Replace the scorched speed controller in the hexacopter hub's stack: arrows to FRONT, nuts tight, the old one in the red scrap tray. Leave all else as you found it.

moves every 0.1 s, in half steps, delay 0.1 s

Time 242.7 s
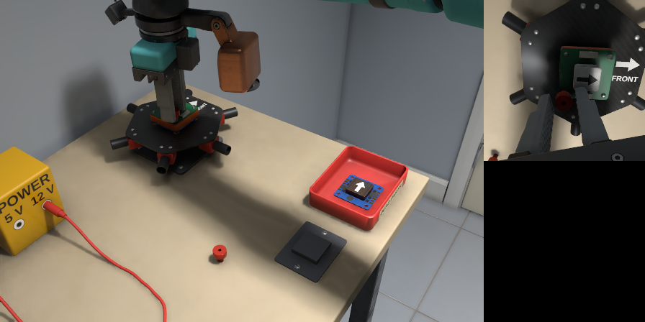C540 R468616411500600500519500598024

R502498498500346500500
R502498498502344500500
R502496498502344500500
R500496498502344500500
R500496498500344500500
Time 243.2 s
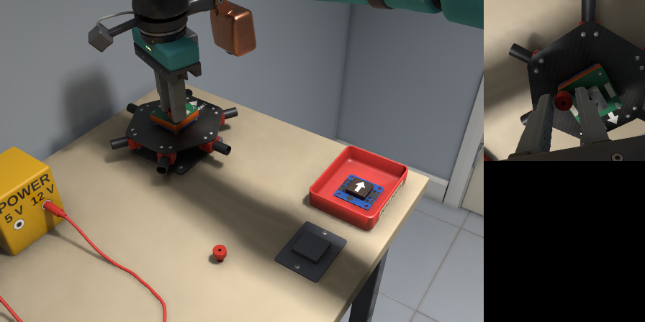C540 R468616411500600500427500568024

R500498500500344500500
R502498500500344500500
R502498498500344502500
R502496498500344502500
R502496498500344502500
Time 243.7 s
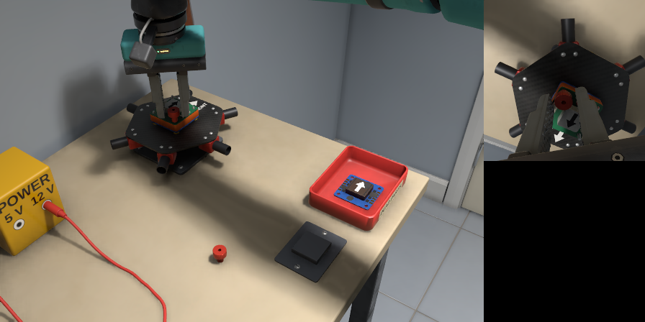C540 R468616411500600500404500472024

R500498498500344500500
R500498498500342500500
R500498498500342500500
R502498498500344500500
R502496498500344500500
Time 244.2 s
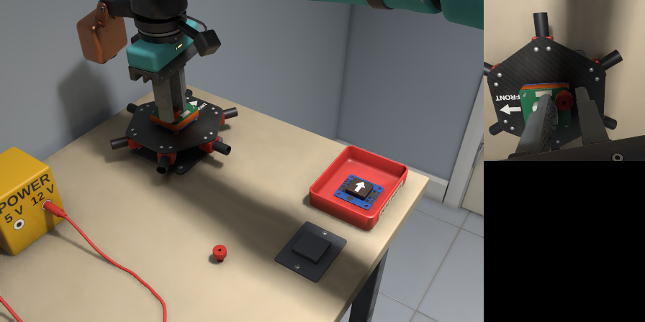C540 R468616411500600500475500403024

R502496498500344500500
R500496500498344500500
R500498500498344500500
R500498500498344500500
R502498498500344500500
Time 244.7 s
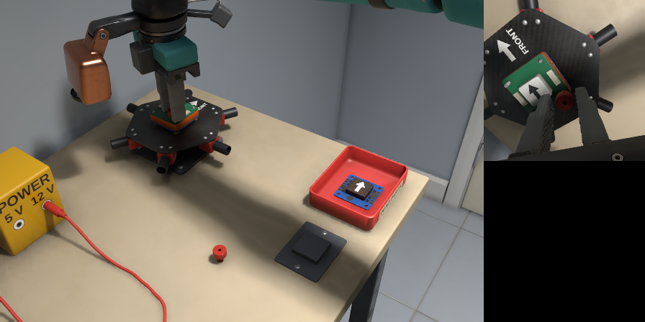C540 R468616411500600500570500429024

R502498498500344500500
R502498498500344500500
R500498498500344500500
R500498498500350500500
R500496498500390500500
